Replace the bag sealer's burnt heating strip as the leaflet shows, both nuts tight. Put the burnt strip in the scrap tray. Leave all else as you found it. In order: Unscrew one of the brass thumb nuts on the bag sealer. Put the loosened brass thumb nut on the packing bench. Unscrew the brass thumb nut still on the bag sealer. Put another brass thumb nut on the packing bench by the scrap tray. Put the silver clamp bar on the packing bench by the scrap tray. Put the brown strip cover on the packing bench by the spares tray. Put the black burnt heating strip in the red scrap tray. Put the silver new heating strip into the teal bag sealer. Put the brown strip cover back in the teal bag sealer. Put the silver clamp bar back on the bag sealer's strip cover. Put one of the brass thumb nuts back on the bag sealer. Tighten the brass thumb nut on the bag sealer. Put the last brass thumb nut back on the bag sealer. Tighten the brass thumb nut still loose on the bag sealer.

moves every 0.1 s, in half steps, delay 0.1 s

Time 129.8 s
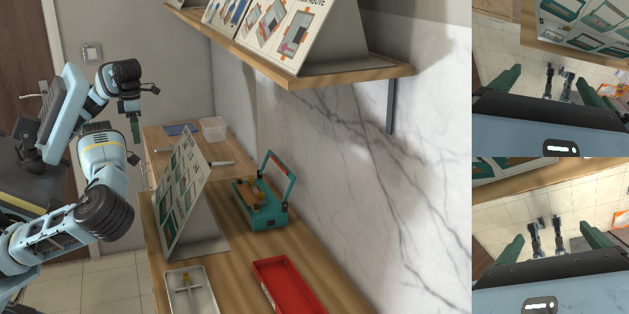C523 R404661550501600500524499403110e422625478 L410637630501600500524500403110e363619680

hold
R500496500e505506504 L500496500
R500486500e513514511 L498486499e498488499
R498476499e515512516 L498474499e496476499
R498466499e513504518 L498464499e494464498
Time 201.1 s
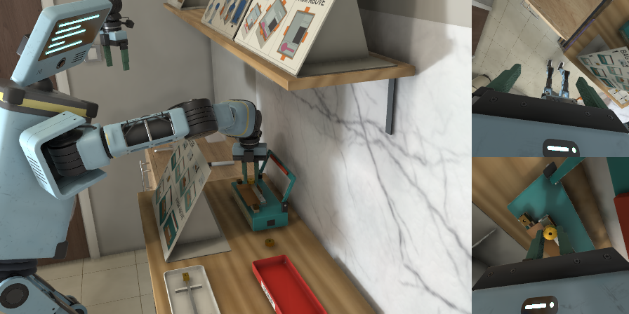C523 R503681630500600500599500487026e467605566 L388592692501600500566500425110e321573708

R500500500500438500500
R500500500500408500500e500502498
R500500500500390500500
R500500500500384500500
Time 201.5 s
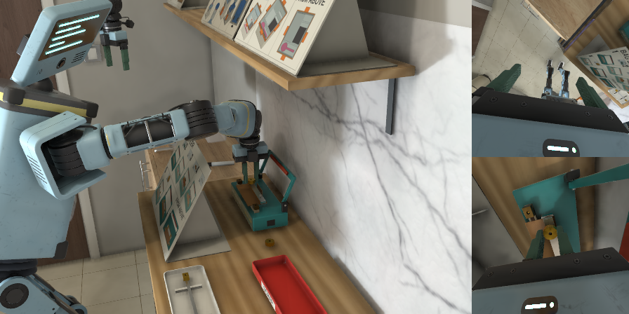C523 R503681630500600500592500540026e467606566 L388592692501600500566500425110e321573708

R500500500502382500500
R500500500502382500500
R500500500502380500500
R500498500502380500500
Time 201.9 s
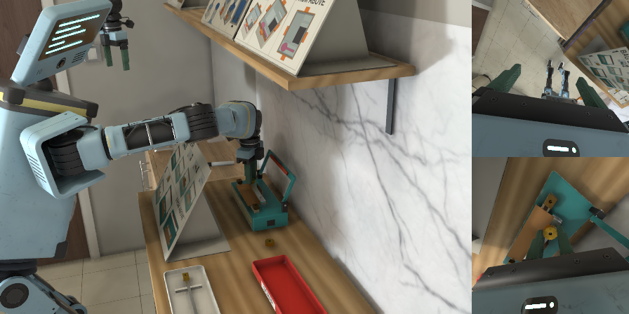C523 R503681630500600500516500599026e468608565 L388592692501600500566500425110e321573708

R500498500502382500500e501502496
R500498500502382500500
R500498500501382498500
R500498500502382500500
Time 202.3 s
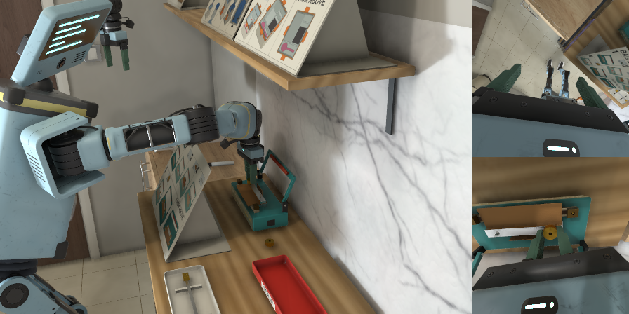C523 R503681631500600500442500582026e468609564 L388592692501600500566500425110e321573708

R500498500500382500500
R500498498500382500500
R500498498502382500500e501498498
R500498500502382500500
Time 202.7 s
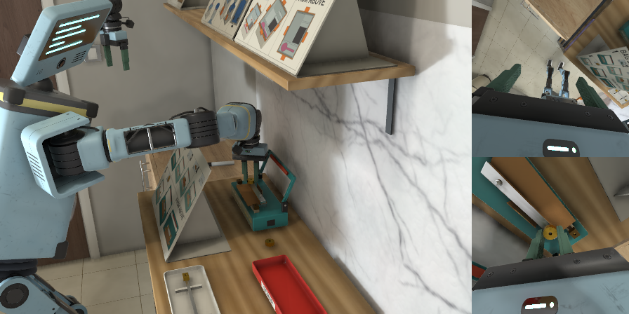C523 R503681631500600500400500496026e468611563 L388592693501600500566500425110e321573708

R500498500500382500500
R500498500500382500500
R500498500500382500500
R500498500500382498500
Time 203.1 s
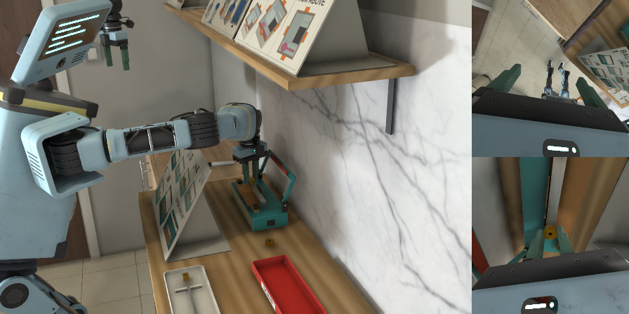C523 R503681630500600500440500420026e468612563 L388592692501600500566500425110e321573708

R500498500502382500500
R500498500502382500500
R500498500502382500500e501498498
R500498500502382500500
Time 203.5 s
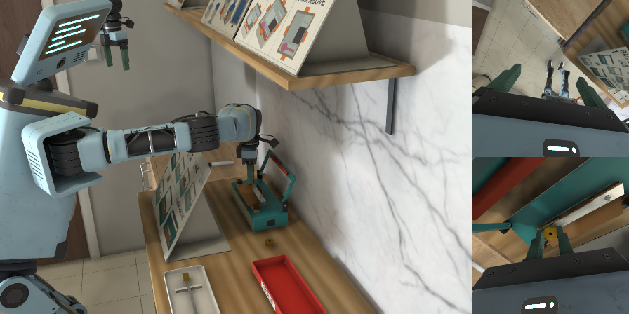C523 R503681630500600500513500401026e468613563 L388592692501600500566500425110e321573708

R500498500500396500500
R500498500500422498500
R500498500502452500500
R500498500500480500500
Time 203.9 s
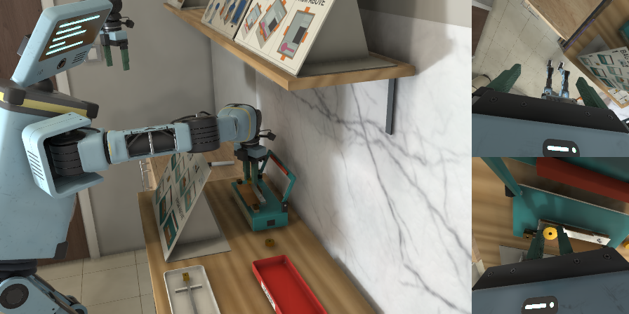C523 R503681630500600500573500431025e469614562 L388592692501600500566500425110e321573708

hold
hold
R500498500500500500510
R500498500500500500506
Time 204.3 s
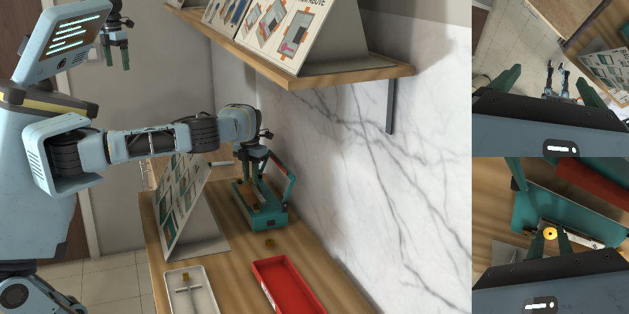C523 R503681630500600500576500435035e469614563 L388592692501600500566500425110e321573708

hold
hold
hold
hold
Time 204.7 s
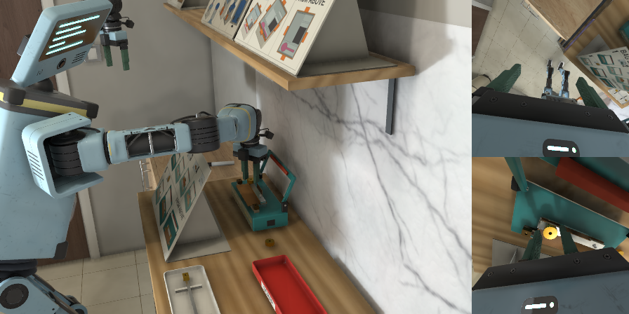C523 R503681630500600500576500435031e469614563 L388592692501600500566500425110e321573708

hold
hold
R500498500500512500500
R500494500500532500500
R500494500500562500500
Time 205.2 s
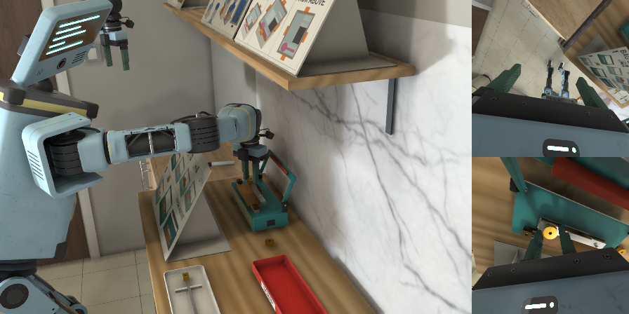C523 R503680630500600500568500427031e469614563 L388592692501600500566500425110e321573708

R500496500500592500500
R500500500500612500500e499490502
R500500500500618500500
R500498500500618500500
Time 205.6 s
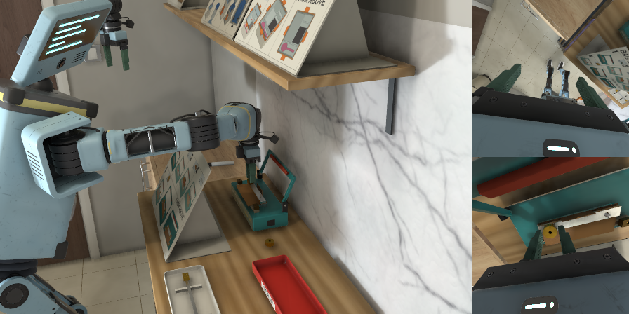C523 R503679631501600500497500400031e468612563 L388592692501600500566500425110e321573708

R500502498500618502500
R500500500500618502500
R500500500498618500500e499492504
R500500500498618500500
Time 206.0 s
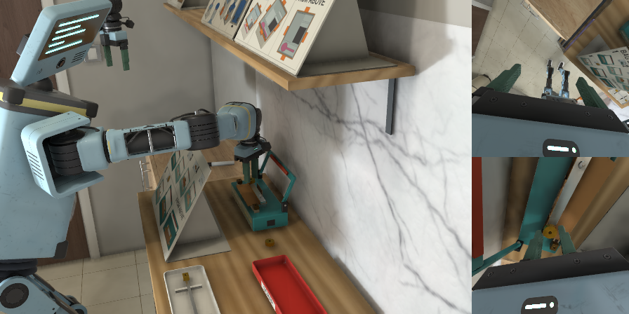C523 R503680630500600500421500439031e468611563 L388592692501600500566500425110e321573708

R500500500500618500500
R500498500500618500500
R500500500500618500500e499490504
R500500500500618500500
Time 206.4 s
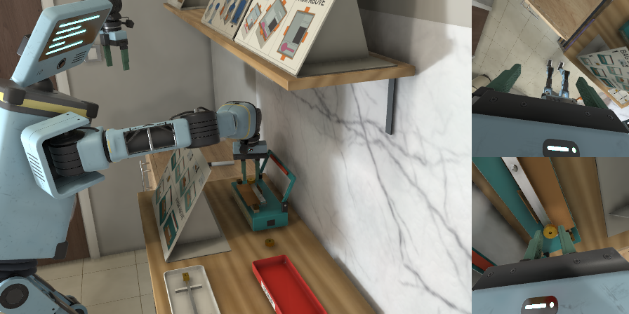C523 R503680630500600500403500523031e468610563 L388592692501600500566500425110e321573708

R500500500500616500500
R500502500498618500500
R500500500498618500500
R500500500500618500500e499490504
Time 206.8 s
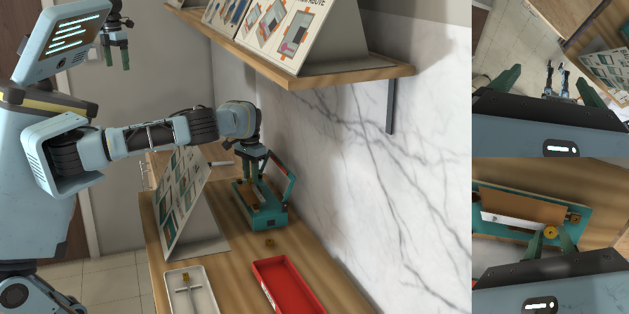C523 R503680630500600500456500590031e468609564 L388592692501600500566500425110e321573708

R500500500500618500500
R500498500500618500500
R500500500500618500500
R500500500500618500500e498486507
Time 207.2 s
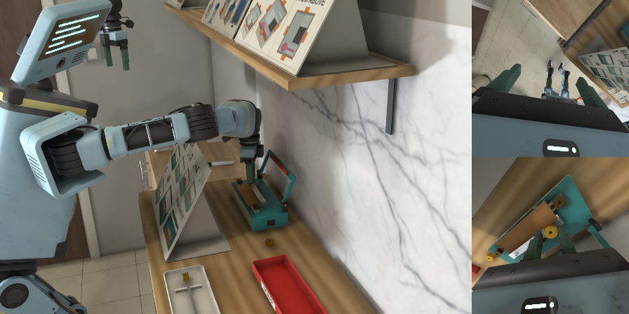C523 R503680630501600500551499586031e468607564 L388592692501600500566500425110e321573708

R500500500499618502500
R500498500500618500500
R500500500500618500500
R500502500500602500500
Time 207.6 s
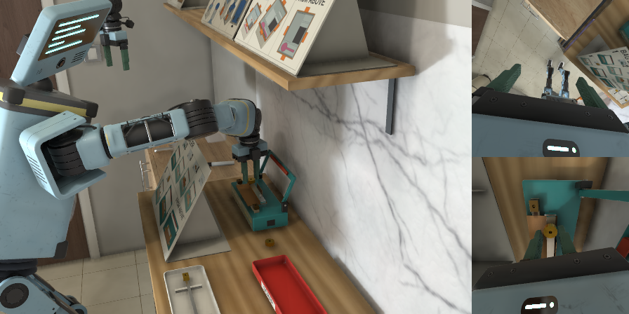C523 R503680630501600500597499525031e467604565 L388592692501600500566500425110e321573708

R500508500499576502500
R500508500500548502500
R500504500500520500500
R500502500500504500469
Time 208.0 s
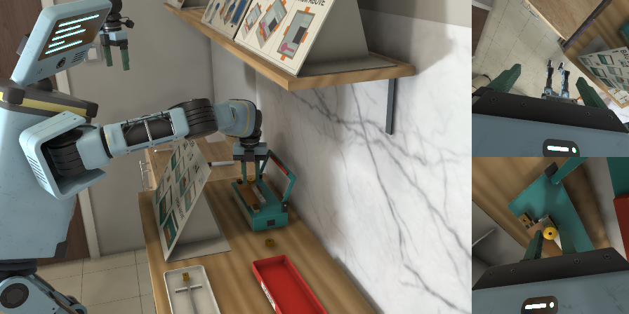C523 R503681630500600500599500486031e467604566 L388592692501600500566500425110e321573708

hold
hold
hold
R500500500500488500500
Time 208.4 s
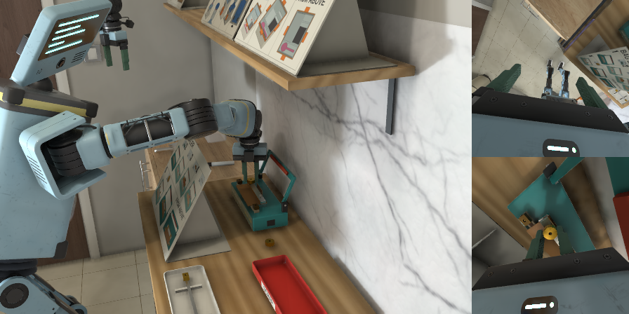C523 R503681630500600500599500486026e467604566 L388592692501600500566500425110e321573708

R500500500500468500500
R500500500500438500500
R500500500500408500500
R500500500500390500500e500502498
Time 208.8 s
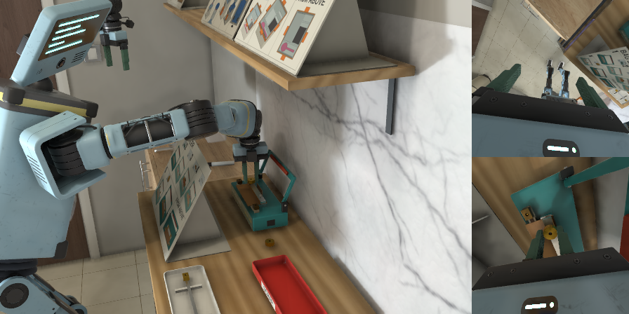C523 R503681630500600500595500530026e467606566 L388592692501600500566500425110e321573708

R500500500502382500500
R500500500502380500500
R500500500502382500500
R500500500501382498500
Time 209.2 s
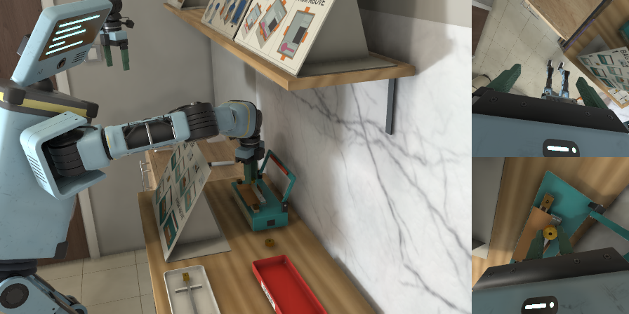C523 R503681630500600500527500596026e468607565 L388592692501600500566500425110e321573708

R500500500501382498500
R500500500502382500500
R500500500502382501500e501504496
R500498498502382500500
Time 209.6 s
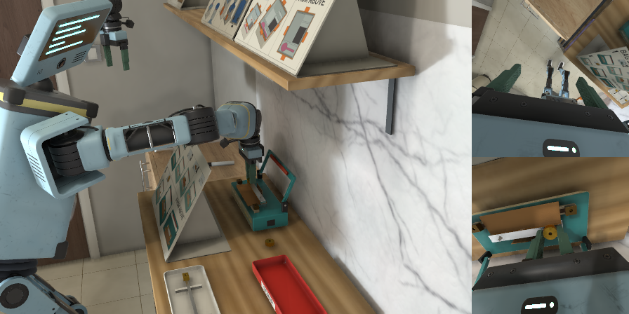C523 R503681631500600500452500588026e468609564 L388592692501600500566500425110e321573708

R500498498502382500500
R500498498500382500500
R500498498500382500500
R500498498500382500500
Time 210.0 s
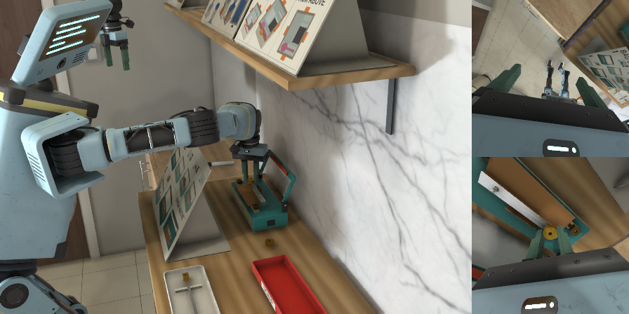C523 R503681631500600500400500507026e468611563 L388592693501600500566500425110e321573708

R500498498500382500500e500502500
R500498498500382500500
R500498498500382500500
R500498498500382500500
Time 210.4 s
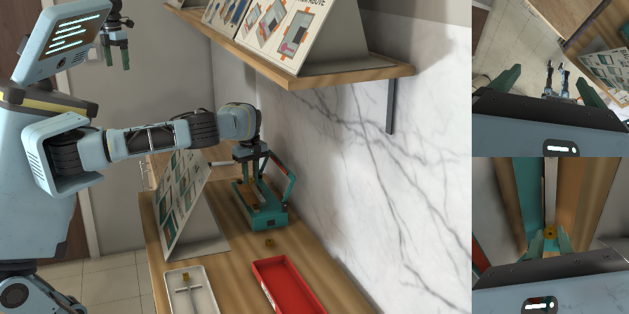C523 R503681631500600500432500427026e468612563 L388592693501600500566500425110e321573708

R500498500502382500500
R500498500502382500500
R502498500502382500500e500498500
R502498500502380500500
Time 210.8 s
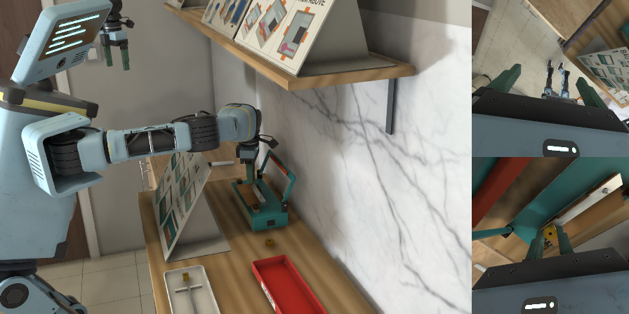C523 R503681630500600500513500401026e468613563 L388592692501600500566500425110e321573708

R502498500501382498500
R500498500501396498500
R500498500500422500500
R500498500500454500500
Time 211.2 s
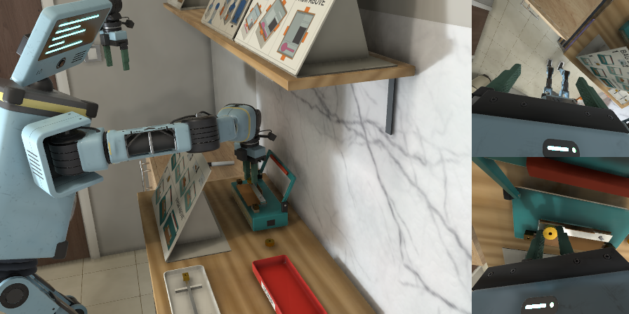C523 R503681630500600500570500428026e468614563 L388592692501600500566500425110e321573708

R500498500500480500500
hold
hold
R500498500500500500510
